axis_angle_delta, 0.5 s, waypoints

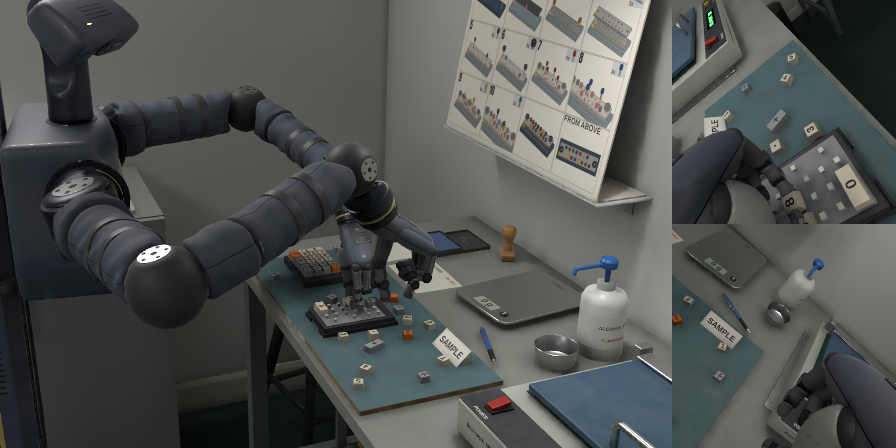R 506 -344 222, -8 -1 -100, 97 21 -9, 12, tips 15 28 124, 15 66 126, 6 43 74, -10 40 66, -21 39 60. L 523 -13 55, -3 8 -100, -17 98 8, 5, tips 15 -33 124, 16 -62 125, 7 -44 73, -10 -41 65, -21 -39 58. Base. Camera 143 -1485 793, 21 91 -36, 97 -23 1

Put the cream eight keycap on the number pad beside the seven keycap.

right position: 0.0 0.0 0.0; gripper: 1.1; thumb: 0.0 0.0 0.0; index: 0.0 0.0 0.0; middle: 0.0 0.0 0.0; ring: 0.0 0.0 0.0; little: 0.0 0.0 0.0
left position: 0.0 0.0 -0.2; gripper: 1.3; thumb: 0.0 0.5 0.0; index: 0.0 -0.4 0.0; middle: 0.0 0.0 0.0; ring: 0.0 0.0 0.0; little: 0.0 0.0 0.0
